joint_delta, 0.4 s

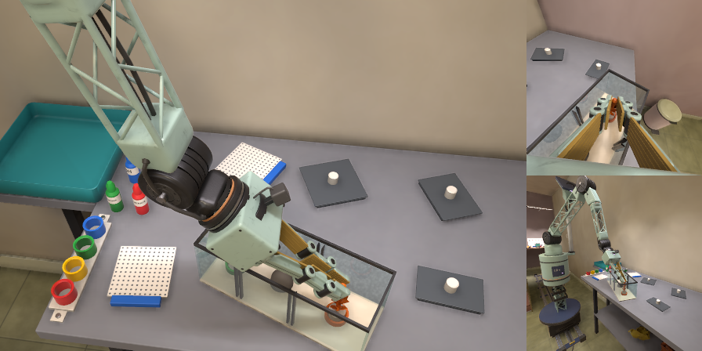R joints -24 47 119 35 -35 -17, 889 256 913, 74 -3 -68, 3 -100 8, 13. Torso joints 147. Base. Camera 830 -215 1653, -9 69 -72, 99 13 0

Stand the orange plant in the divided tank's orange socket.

R500510497493495508494 B500500500
